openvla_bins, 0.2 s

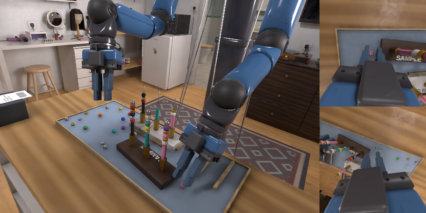R -157 -29 534, -3 99 11, -98 -4 17, 19. L 58 170 466, -45 89 9, -63 -39 67, 23. Base. Camera 404, 7 -89 -45

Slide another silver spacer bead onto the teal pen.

120 143 135 122 101 119 52 128 128 128 128 128 128 61 128 128 128
